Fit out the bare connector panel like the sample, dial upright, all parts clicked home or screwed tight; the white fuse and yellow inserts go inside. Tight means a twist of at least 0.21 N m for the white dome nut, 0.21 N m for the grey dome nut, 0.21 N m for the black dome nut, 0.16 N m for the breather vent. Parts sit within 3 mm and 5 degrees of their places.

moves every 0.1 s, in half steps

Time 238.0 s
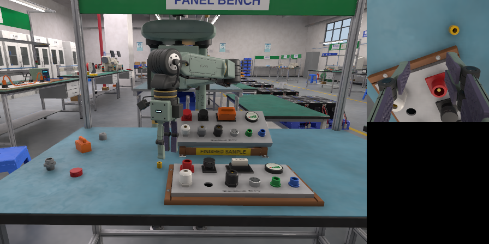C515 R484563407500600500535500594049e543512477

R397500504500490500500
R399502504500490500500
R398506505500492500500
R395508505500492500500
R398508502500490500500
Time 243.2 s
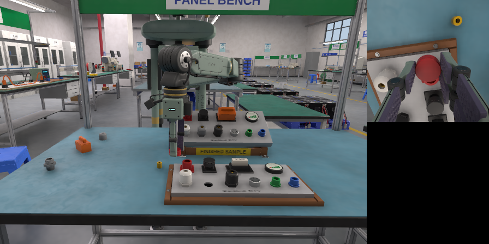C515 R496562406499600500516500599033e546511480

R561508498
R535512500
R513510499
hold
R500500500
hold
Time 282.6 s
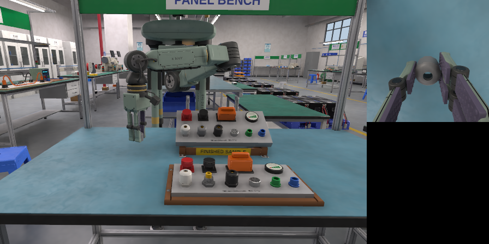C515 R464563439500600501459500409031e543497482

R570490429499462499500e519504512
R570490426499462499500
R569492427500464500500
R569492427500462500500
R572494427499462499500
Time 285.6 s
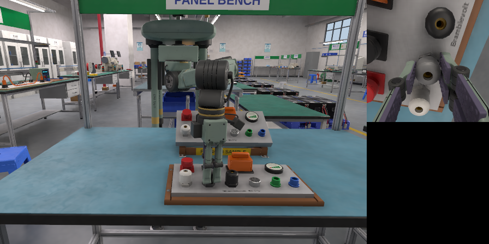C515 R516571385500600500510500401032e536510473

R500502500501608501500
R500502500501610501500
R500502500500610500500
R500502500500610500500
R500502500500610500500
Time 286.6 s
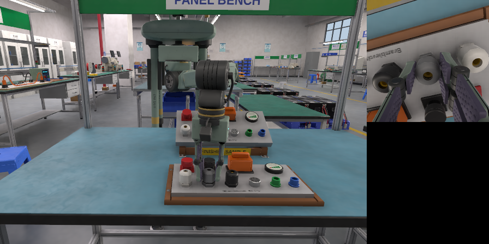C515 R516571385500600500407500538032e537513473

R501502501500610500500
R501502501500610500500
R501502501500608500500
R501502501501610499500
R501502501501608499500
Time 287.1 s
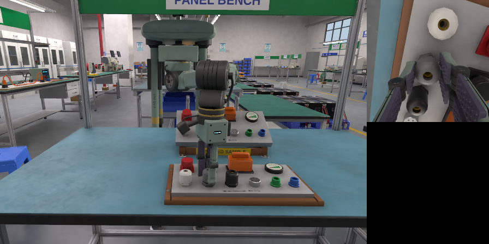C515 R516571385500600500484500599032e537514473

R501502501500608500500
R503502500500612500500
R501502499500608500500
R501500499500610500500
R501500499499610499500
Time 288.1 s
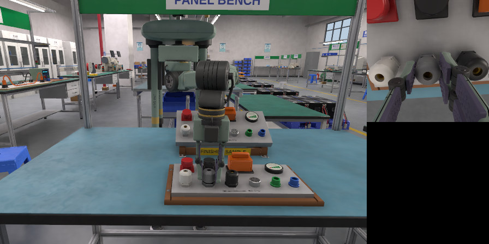C515 R516571385500600500600500491032e537516473

hold
R501500499500500500500
hold
hold
R500500500500496500510
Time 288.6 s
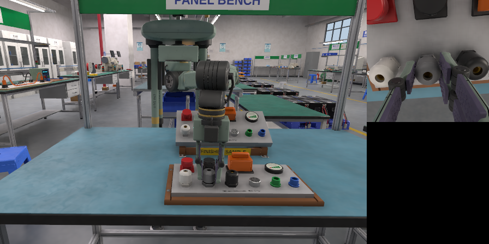C515 R516571385500600500599500490032e537516473

R500500500500488500507
R500500500500454500500
R500500500500416500500
R500500500500400500500
R500502500500398500500
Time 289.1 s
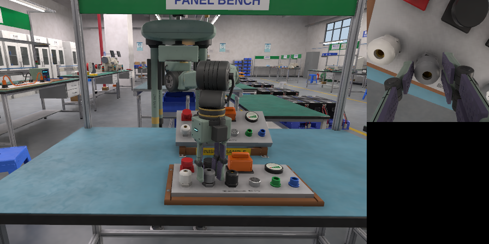C515 R516571385500600500586500550039e537516473

R500502500500396500500
R500500500500396500500
R499500499500398500500
R499500499500396500500
R500500500500396500500
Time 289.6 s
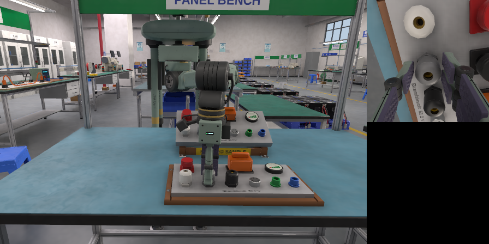C515 R516571385500600500517500599039e537515473

R500500500500396500500
R500500500500396500500
R500500500500396500500
R500500500500398500500
R500500500500396500500
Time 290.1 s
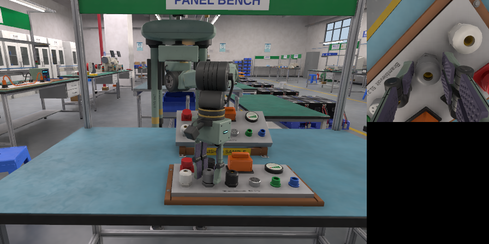C515 R516571385500600500422500562039e537514473

R500500500500396500500
R500500500500398500500
R500500500500398500500
R500500500500398500500
R500500500500396500500
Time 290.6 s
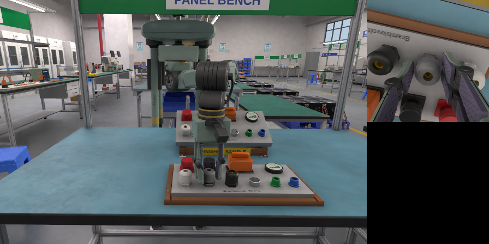C515 R516571385500600500404500471039e537513473

R500500500500398500500
R500500500500396500500
R500500500500396500500
R500500500500398500500
R499500501500398500500
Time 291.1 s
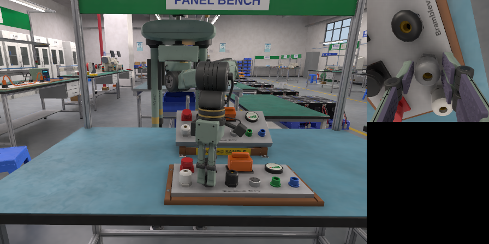C515 R516571385500600500470500404039e536511473

R499500501500398500500
R501500501500396500500
R501500499500398500500
R500500500500396500491
R500500500500396500500
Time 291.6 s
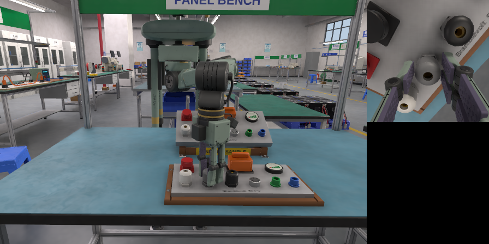C515 R516571385500600500554500416038e536509473

R500500500500404500500
R500500500500442500500
R500500500500490500500
R500500500500544500500
R500500500500584500500
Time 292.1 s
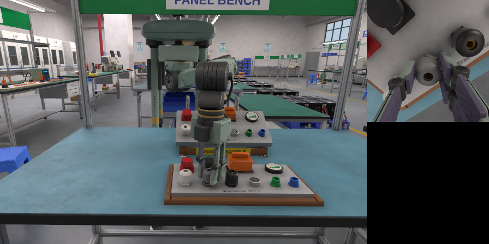C515 R516571385500600500571500429032e536509474

R500500500500602500500
R500500500500602500500
R499500499500604500500
R499500499501602501500
R499500499501606501500
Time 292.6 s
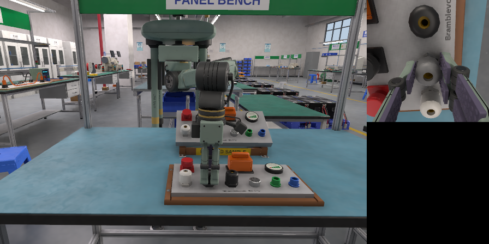C515 R516571385500600500492500400032e536511473

R500500500499604501500
R500500500499602501500
R500502500500604500500
R500502500500602500500
R500502500500602500500
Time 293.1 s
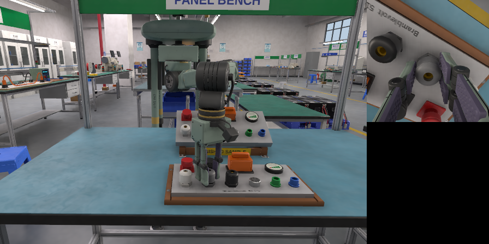C515 R516571385500600500409500459032e537512473

R500502500500604500500
R499502501500606500500
R499502501500602500500
R500502500500604500500
R500502500500604500500
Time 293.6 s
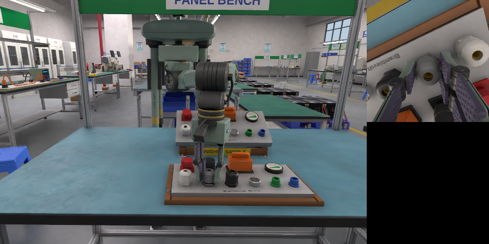C515 R516571385500600500415500553032e537513473

R500502500501604501500
R500502500501604501500
R499502501500606500500
R499502501500604500500
R500502500500604500500
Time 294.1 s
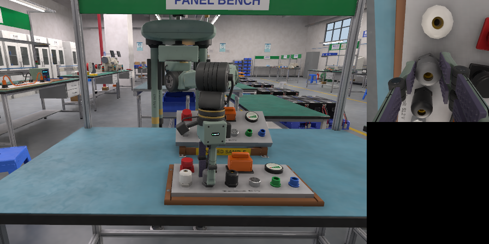C515 R516572385500600500495500600032e537515473

R500502500500604500500
R501502501500606500500
R501502501500604500500
R500502500500604500500
R500502500500602500500
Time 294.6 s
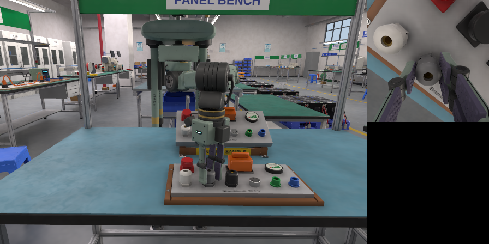C515 R516572385500600500580500560032e537516473

R500502500500606500500
R500502500500604500500
R500502500500594500500
R500500500500562500500
hold
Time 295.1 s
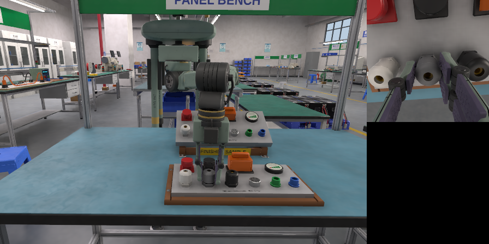C515 R516572385500600500599500488032e537516473

hold
hold
R500500500500498500508
R500500500500488500500
R500500500500452500500
R500500500500416500500
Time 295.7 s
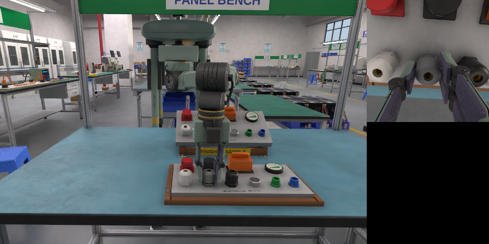C515 R516572385500600500599500513032e537516473

R500500500500402500500
R500500500500398500500
R500500500500396500500
R500500500500396500500
R500500500500396500500
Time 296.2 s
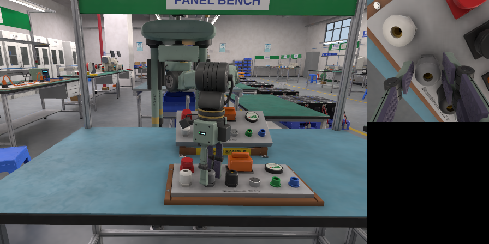C515 R516572385500600500554500584040e537515473

R501500499500396500500
R500500500500398500500
R500500500500398500500
R500500500500398500500
R500500500500394500500
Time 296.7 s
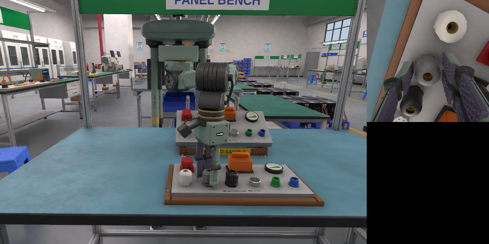C515 R516572385500600500461500592040e537514473

R500500500500396500500
R500500500500396500500
R500500500500398500500
R500500500500398500500
R500500500500396500500
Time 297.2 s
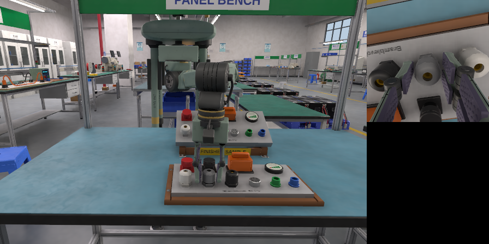C515 R516572385500600500400500510040e537513473

R500500500500398500500
R500500500500398500500
R500500500500398500500
R500500500500396500500
R500500500500398500500
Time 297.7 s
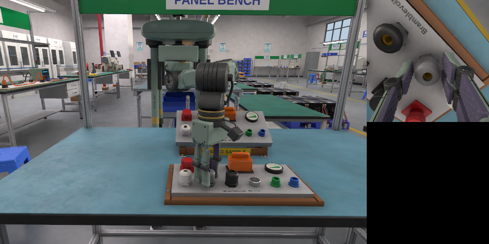C515 R516572385500600500428500430040e537512473

R500500500500396500500e501502501
R500498500500398500500
R500500500500398500500
R500500500500398500500
R500500500500398500500
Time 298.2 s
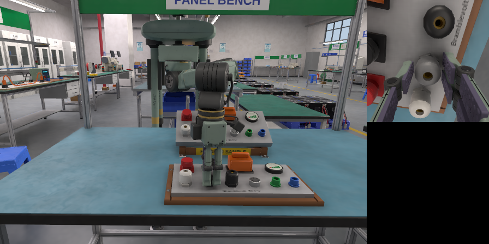C515 R516572385500600500527500404040e536511473

R500500500500396500490
R500500500500396500500
R500500500500404500500
R500500500500442500500
R500500500500490500500
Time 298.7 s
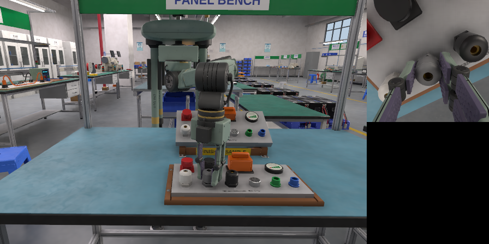C515 R516572385500600500585500447032e536510473

R500500500500544500500
R500500500500584500500
R500500500500600500500
R500500500500602500500
R500500500500604500500
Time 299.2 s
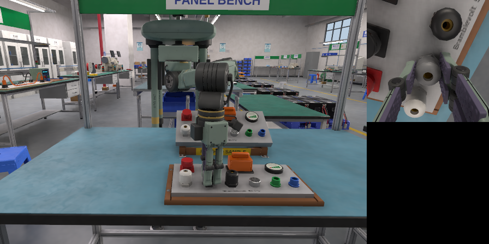C515 R516572385500600500521500402032e536511473

R500500500500604500500
R500500500500606500500
R500500500501602501500
R500500500500604500500
R500500500500604500500
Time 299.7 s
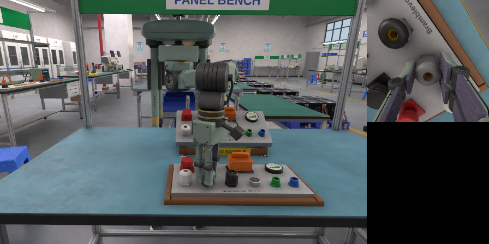C515 R516572385500600500431500428032e537512473

R500500500500604500500
R500500500500606500500
R500500500500602500500
R500500500500604500500
R500500500500604500500
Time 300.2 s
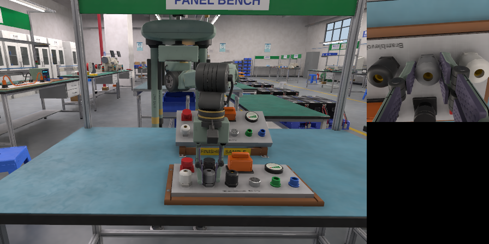C515 R516572385500600500401500517032e537514473

R500500500500602500500
R500500500500604500500
R500500500500604500500
R500500500500604500500
R500500500500604500500
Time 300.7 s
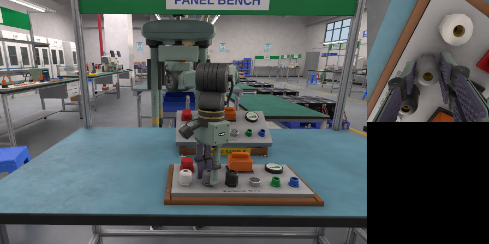C515 R516572385500600500450500587032e537515473

R500500500500602500500
R500500500500604500500
R500500500500604500500
R500500500500602500500
R500500500500602500500
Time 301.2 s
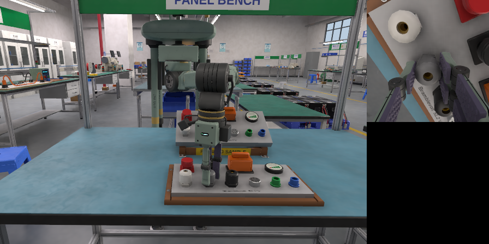C515 R516572385500600500552500585032e537516473

R500500500500604500500
R500500500500604500500
R500500500500602500500
R500500500500604500500
R500500500500596500500
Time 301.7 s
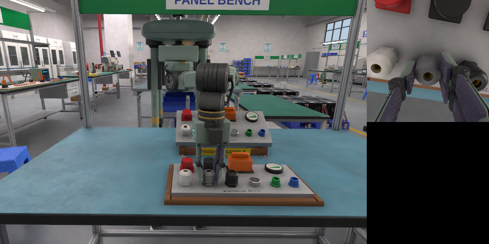C515 R516572385500600500600500506032e537517473

R500500500500562500500
hold
R500500500500504500500
hold
hold
R500500500500496500508
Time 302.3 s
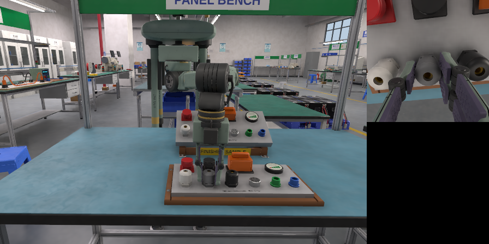C515 R516572385500600500599500488032e537517473

R500500500500486500500
R500500500500450500500
R500500500500412500500
R500500500500396500500
R500500500500390500500
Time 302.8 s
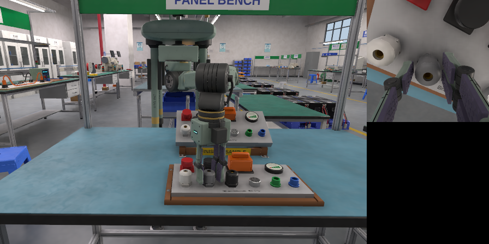C515 R516572385500600500585500552040e537516473

R500500500500392500500
R500500500500390500500
R500500500500390500500
R500500500500392500500
R500500500500392500500
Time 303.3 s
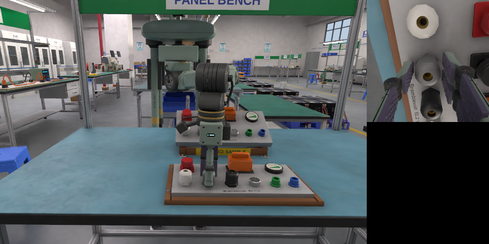C515 R516572385500600500500500600040e537515473

R500500500500390500500
R500500500500390500500
R500500500500392500500
R500500500500388500500
R500498500500390500500
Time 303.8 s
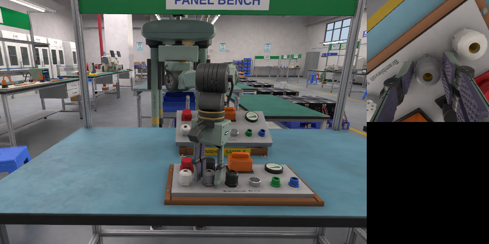C515 R516572385500600500414500551040e537514473

R500498500500392500500
R500500500500392500500
R500500500500392500500
R500500500500388500490
R500500500500390500500
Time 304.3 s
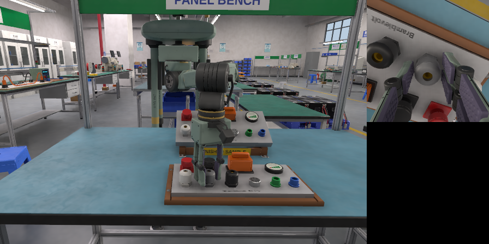C515 R516572385500600500412500452037e537513473

R500500500500398500500
R500500500500440500500
R497500500500492500500
R497500500500546500500
R497500500500588500500
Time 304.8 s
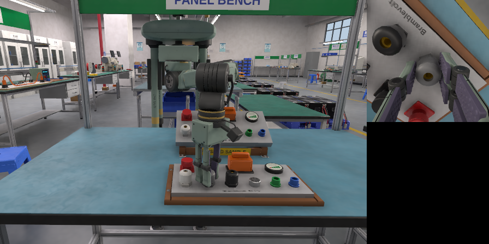C515 R516572385500600500420500440031e537512473

R497500500500608500500
R497500500500614500492
R499500501501612501500
R499500501501610501500
R499500501500610500500
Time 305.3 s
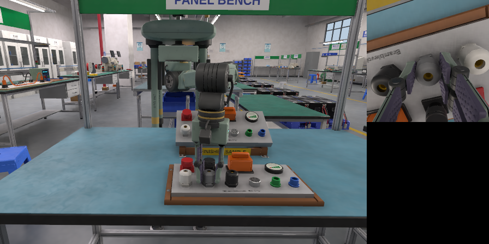C515 R516572385500600500407500538031e537514473

R499500501500610500504
R499500501500612500500
R499500501500612500500
R499500501500610500500
R500500500500610500500
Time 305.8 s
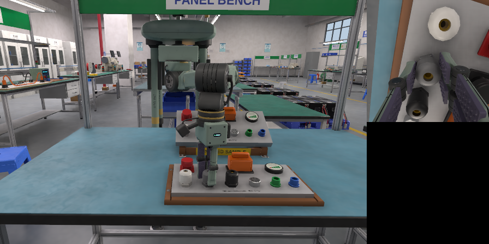C515 R516572385500600500485500599031e537515473

R500500500500612500500
R500500500500612500500
R500500500500608500500
R500500500500602500500
R500500500500564500500
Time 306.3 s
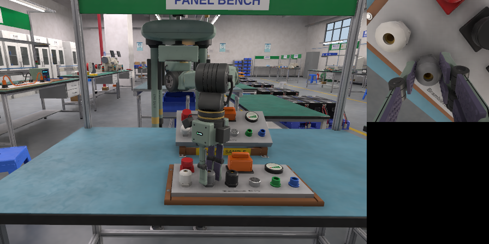C515 R516572385500600500572500569031e537516473

R500500500500526500500
hold
hold
R501500499500546500500
R501500499500582500500
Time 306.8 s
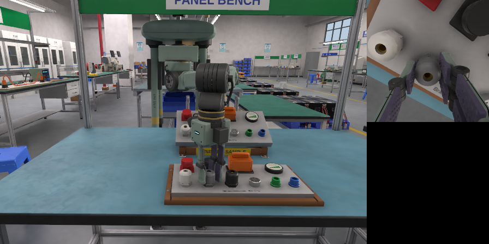C515 R516572385500600501588500548031e537516473

R499500499500562500500
hold
R500500500499506501500
hold
R500500500500502500500
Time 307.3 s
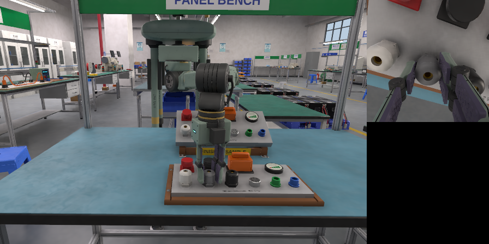C515 R516572385500600500595500531031e537516473

hold
R500500500500502500510
hold
R500500500500500500500
hold
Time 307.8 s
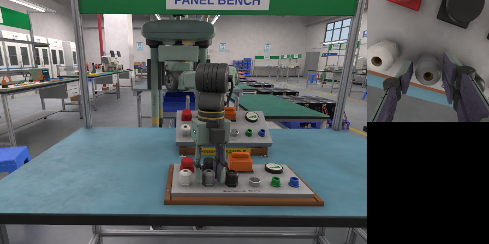C515 R516572385500600500595500530041e537516473

hold
hold
R500474500
R500444500500500500540
R499414501500500500540
R500400500500500500540
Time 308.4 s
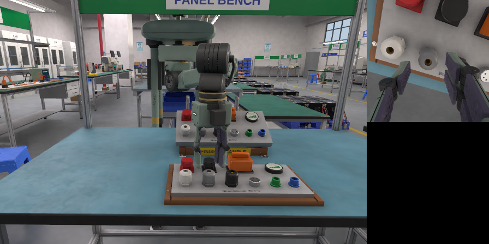C515 R516559385500600500595500531052e535511473

R500400500500500500540
R500412500500500500540
R500438500500500500536
R500460500
R500482500
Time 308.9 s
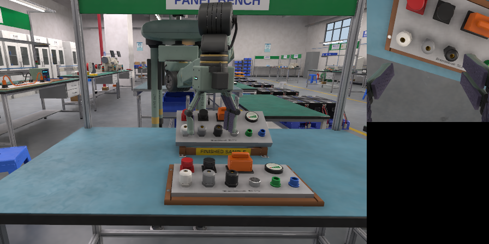C515 R516540385500600500595501530096e529501472

hold
hold
hold
R500500500
hold
